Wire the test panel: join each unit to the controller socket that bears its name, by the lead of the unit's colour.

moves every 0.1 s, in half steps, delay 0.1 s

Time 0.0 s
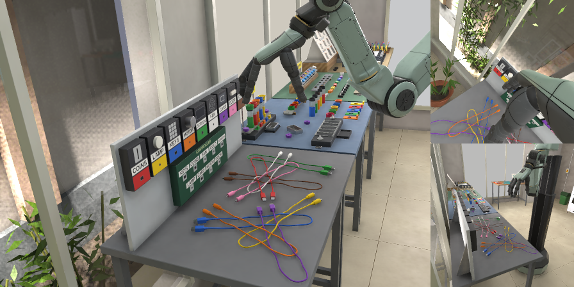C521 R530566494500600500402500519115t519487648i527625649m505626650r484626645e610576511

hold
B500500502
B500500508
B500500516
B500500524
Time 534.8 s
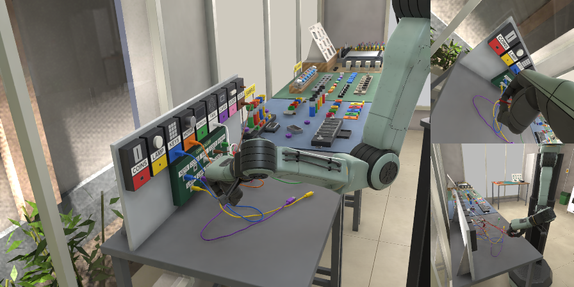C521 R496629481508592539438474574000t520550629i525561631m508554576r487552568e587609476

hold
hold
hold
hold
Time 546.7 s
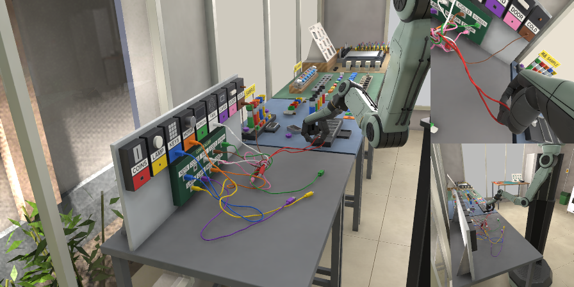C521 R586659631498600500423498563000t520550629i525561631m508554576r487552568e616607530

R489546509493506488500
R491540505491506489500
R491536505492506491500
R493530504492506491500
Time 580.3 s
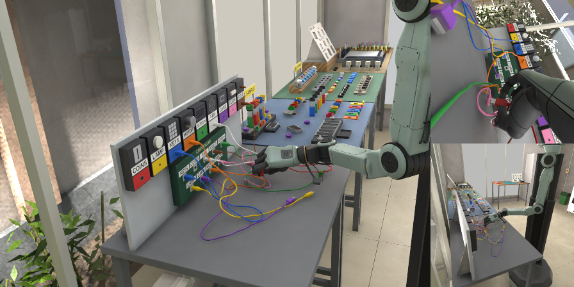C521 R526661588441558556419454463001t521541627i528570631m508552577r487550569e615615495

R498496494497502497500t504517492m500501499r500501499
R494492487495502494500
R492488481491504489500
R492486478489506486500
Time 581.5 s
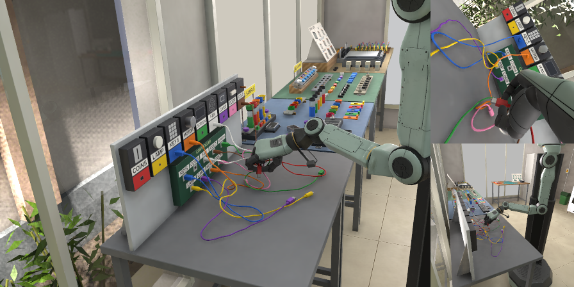C521 R524655576468585542405470488002t521541627i524570631m508554575r487551567e618615488

R497490477475510489500
R495490475474510490500
R494490477472510492500
R492490475471508493500
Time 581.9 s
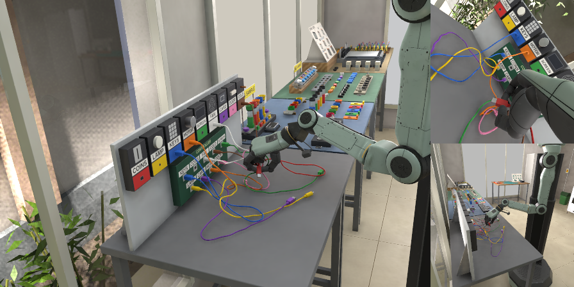C521 R524653571477593529403476499002t521541627i524570631m508554575r487551567e617615490

R494492474471508493500
R495492475472510494500
R497492477475510495500
R498494481479508497500
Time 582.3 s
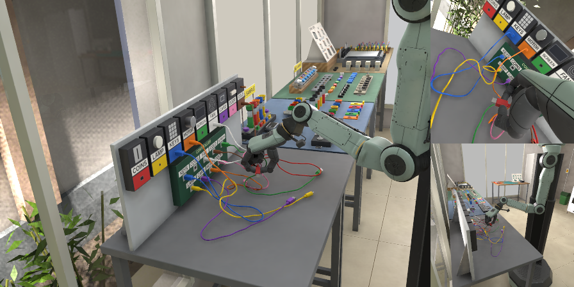C521 R523651564484598508402483513002t521541627i524570631m508554575r487551567e614615494

R497494487486504499500
R498496494492502499500
hold
hold
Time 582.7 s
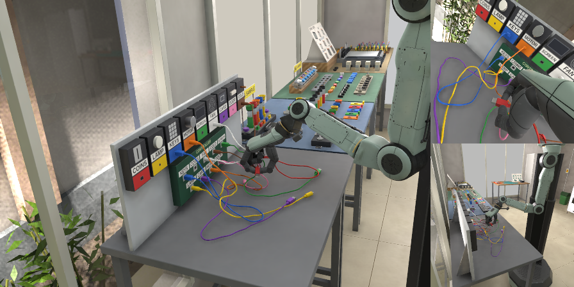C521 R522650561486599499402486517002t521541627i524570631m508554575r487551567e613615495

R502500499
hold
R500500497500502500500
R499496496497510500500
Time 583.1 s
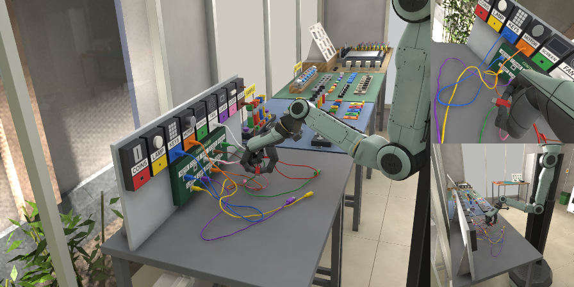C521 R522650561486599499402486517002t521541627i524570631m508554575r487551567e613615495

R495490491492520499500
R494482484486534499500
R492476478480546498500
R491476479478552502500
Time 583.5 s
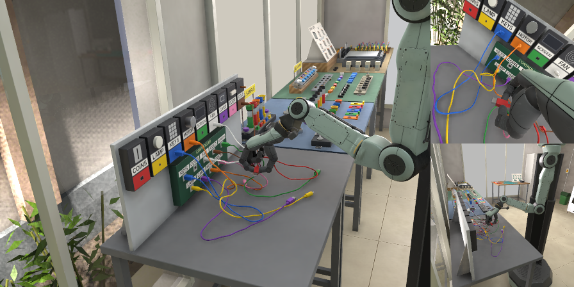C521 R521648559486599495406488533002t521541627i524570631m508554575r487551567e615615493

R489476483480554504500
R490478490481554505500
R489482499485554507500
R488484507489556506500
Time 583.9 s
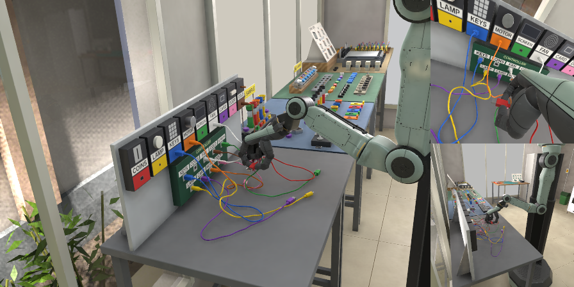C521 R518642555478596485431495573002t521541627i524570631m508554575r487551567e617615490

R486484511491556508500
R485484513492556509500
R485486513495556509500
R483486517495558509500
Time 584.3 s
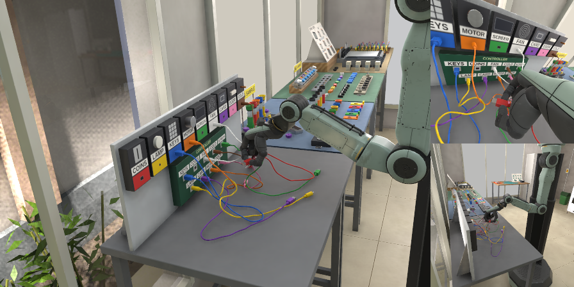C521 R515639557468594489463498593002t521541627i524570631m508554575r487551567e616615491

R480486519496558511500
R475490520498554510500
R471496521499546508500
R468498524501540507500
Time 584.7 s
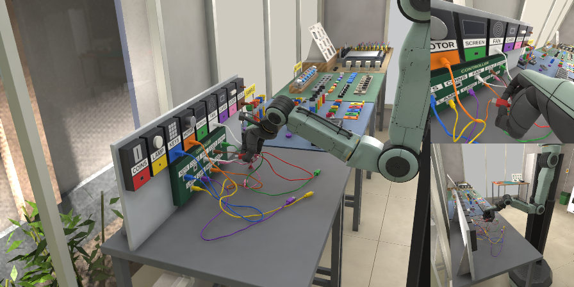C521 R511636562458591503505500600002t521541627i524570631m508554575r487551567e610615494

R469498525501536504500
R471500524501534504500
R469500523502534506500
R465502521503528503500
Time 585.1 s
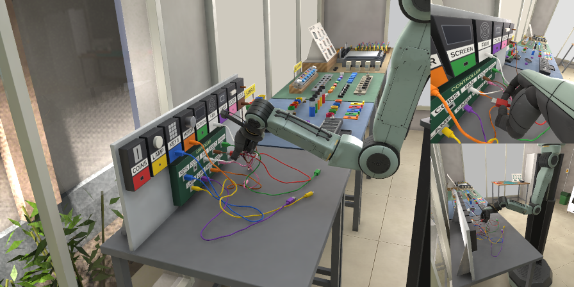C521 R503636569456588517537500593002t521541627i524570631m508554575r487551567e595612499

R463504518503520503500
R461506516501512502500
R459506513501508502500
R459508507
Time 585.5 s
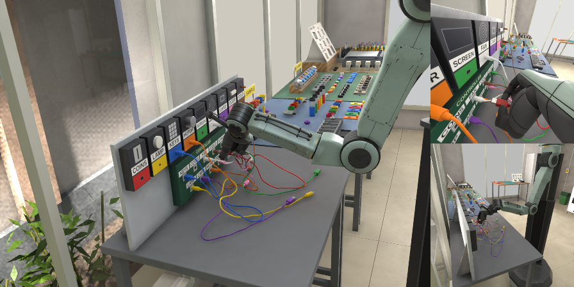C521 R495637573457587524549500587002t521541627i524570631m508554575r487551567e587610502

R462510501500504500500
R468510490
R473510480
R476512473
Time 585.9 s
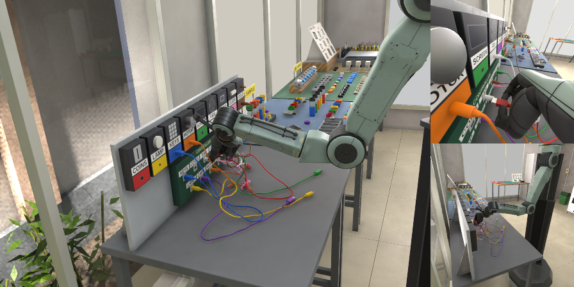C521 R487639573458587526552500585002t521541627i524570631m508554575r487551567e579607503

R479512471499500498500
R482516476496498498500
R483522483
R488526489496498498500
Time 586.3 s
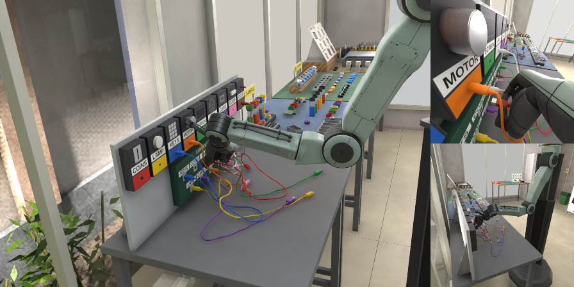C521 R482643567459588524551500586002t521541627i524570631m508554575r487551567e575605502

R492526494495498497500
R493520495496498498500
R496514495
hold
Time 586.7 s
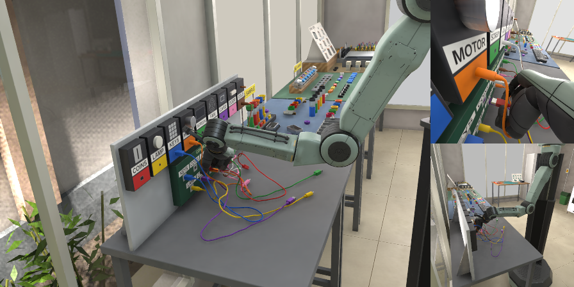C521 R480648565460589521550502586002t521541627i524570631m508554575r487551567e574605502

hold
R500500500
hold
hold
R496498501502502499500
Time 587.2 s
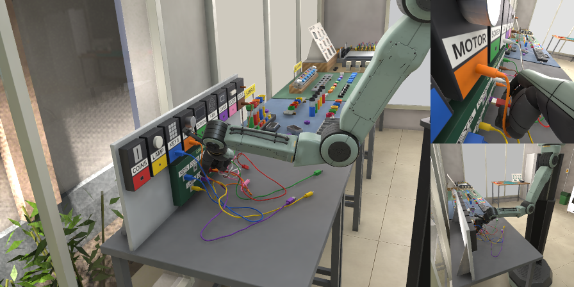C521 R480648565459589521550502586002t521541627i524570631m508554575r487551567e574605502

R490496503503502497500
R484496503503502497500
R483498504503504497500
R484498506
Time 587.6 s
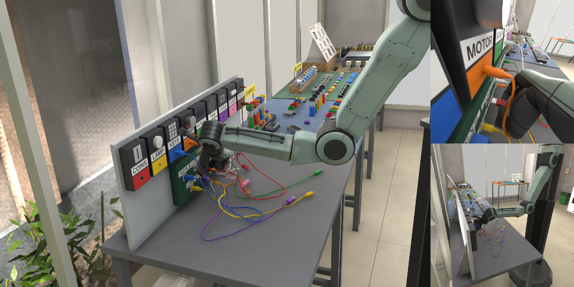C521 R477648566462589524552500585002t521541627i524570631m508554575r487551567e570603503

R487498506
R491500505
R494500502
hold
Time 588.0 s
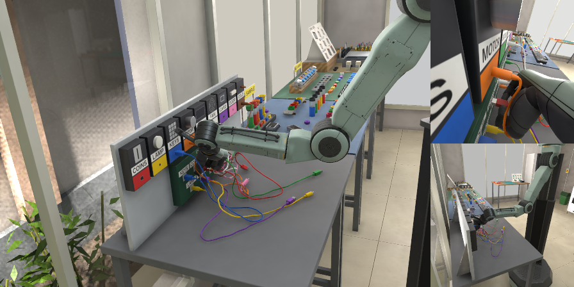C521 R475648567462589524552500585002t520541627i524570631m508554575r487551567e568601503

R496500501
hold
hold
R494500502501500502500
R490500503503500503500t505525486i505475483m500500501
